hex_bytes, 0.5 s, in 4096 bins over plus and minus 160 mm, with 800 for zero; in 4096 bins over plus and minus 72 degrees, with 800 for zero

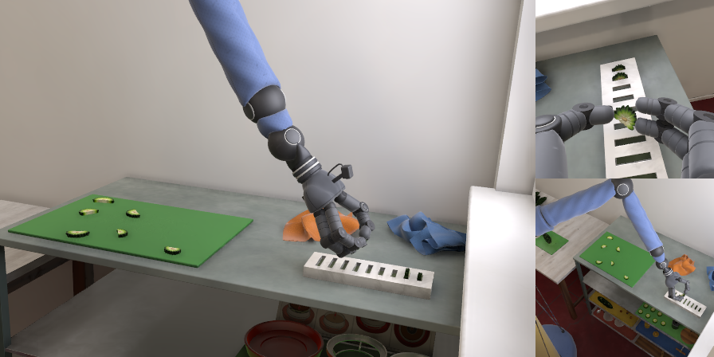R 217 436 1157, 64 74 -23, -50 18 -85, 27, tips 0 -25 158, 15 23 159, -15 25 160. Base. Camera 515, 1 26 97, 100 -5 0

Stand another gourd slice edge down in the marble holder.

87F7D687982A9166F8D5D800800800800800800800800800800800800
